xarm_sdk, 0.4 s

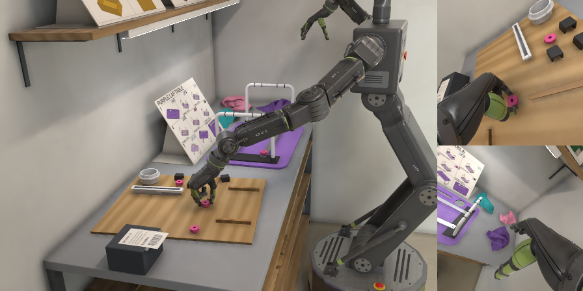R 353 -343 411, -1 0 -100, 100 -1 -1, 96, tips 15 -12 123, 21 106 124, 4 106 125, -13 107 122, -28 104 102. L 454 683 29, -11 -6 -99, -87 -47 12, 12, tips 15 -28 125, 15 -66 125, 6 -43 68, -10 -40 59, -21 -39 54. Base. Camera -176 1846 742, 41 -84 -36, -91 -42 -5
right.set_servo_cartesian([353.0, -343.4, 410.7, -179.5, 0.1, 89.7])
right.set_gripper_position(850)
right.move_thumb(15.0, -12.1, 123.1)
right.move_index(21.1, 105.7, 124.2)
right.move_middle(4.0, 106.3, 125.3)
right.move_ring(-12.5, 106.7, 121.6)
right.move_little(-28.1, 104.4, 102.2)
left.set_servo_cartesian([453.7, 683.2, 29.3, 173.0, -0.3, -61.6])
left.set_gripper_position(105)
left.move_thumb(14.8, -27.9, 124.5)
left.move_index(14.8, -66.1, 125.5)
left.move_middle(6.4, -43.3, 67.7)
left.move_ring(-9.6, -40.0, 59.4)
left.move_little(-21.0, -39.1, 53.9)
base.move(0.0, 0.0, 0.0)

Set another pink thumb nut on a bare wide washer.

right.set_servo_cartesian([353.0, -343.2, 410.8, -179.5, 0.1, 89.6])
right.move_thumb(14.9, -12.0, 123.1)
right.move_index(21.1, 105.6, 124.3)
right.move_ring(-12.6, 106.7, 121.6)
left.set_servo_cartesian([453.7, 668.4, 71.2, 173.0, -0.3, -62.1])
left.set_gripper_position(0)
left.move_thumb(15.9, -40.4, 121.6)
left.move_index(16.5, -54.0, 122.4)
left.move_middle(6.5, -43.3, 63.8)
left.move_ring(-9.6, -40.6, 57.6)
left.move_little(-20.8, -39.6, 52.9)
base.move(0.1, 0.0, 0.0)
